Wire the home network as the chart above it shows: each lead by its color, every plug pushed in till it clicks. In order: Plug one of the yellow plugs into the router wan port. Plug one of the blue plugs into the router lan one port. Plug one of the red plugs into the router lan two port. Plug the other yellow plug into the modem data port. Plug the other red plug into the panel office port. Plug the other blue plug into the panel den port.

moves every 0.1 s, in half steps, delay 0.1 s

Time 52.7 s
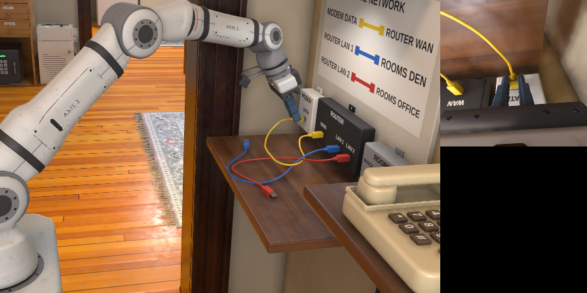C522 R551611578543590510478500598014e459547507

R514504501
R516504501
R520504502
R522504502
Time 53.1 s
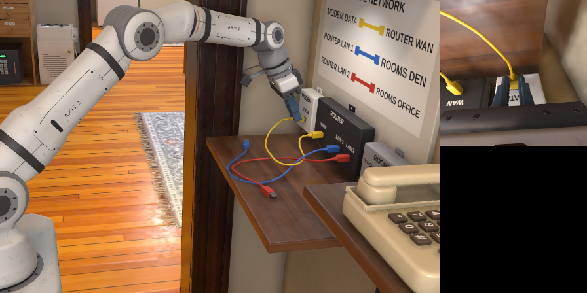C522 R552611578541591509479500598014e460548508

R526504503
R528504503
R530504504
R526502503
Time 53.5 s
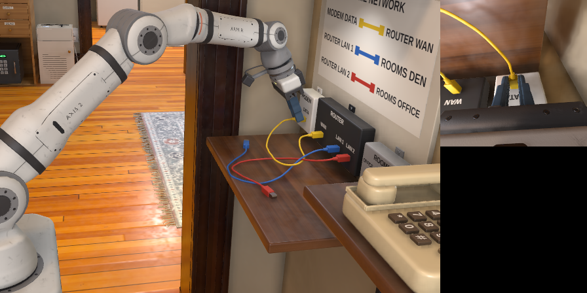C522 R553611579540591509478500598014e461550508

R524502502
R502506498500500500500
hold
hold
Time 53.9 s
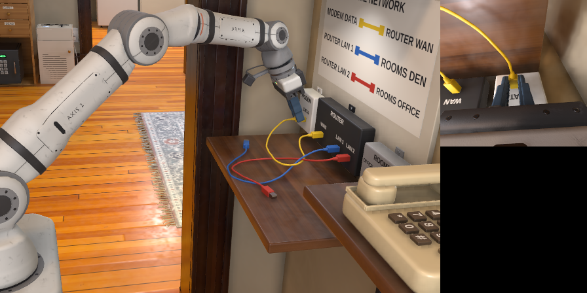C522 R553611579540591509478500598014e461550508

hold
hold
hold
R500502498500500500500
hold
hold
hold
R500502498500500500516
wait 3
